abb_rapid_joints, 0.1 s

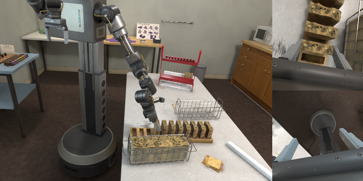R joints 129 -8 -98 120 -57 26 -137, 313 44 494, 0 0 -100, 0 -100 0, 110. L joints -5 32 27 78 -34 -86 119, 304 688 91, -18 44 -88, 92 39 0, 78. Torso joints 896. Base. Camera 1208 829 750, -85 -27 -44, -33 94 7
T_ROB_R: MoveAbsJ [129.1,-7.8,-98.3,120.5,-57.3,26.0,-136.9], vmax, fine, tool0;
T_ROB_R: g_MoveTo 110.0;
T_ROB_L: MoveAbsJ [-4.6,32.1,26.9,78.0,-34.4,-85.6,119.2], vmax, fine, tool0;
T_ROB_L: g_MoveTo 77.6;
Set_torso [896.3];
Set_base [0.0,0.0,0.0];

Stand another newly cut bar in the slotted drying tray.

T_ROB_L: MoveAbsJ [-4.6,32.0,27.0,78.0,-34.4,-85.6,119.2], vmax, fine, tool0;
T_ROB_L: g_MoveTo 95.6;
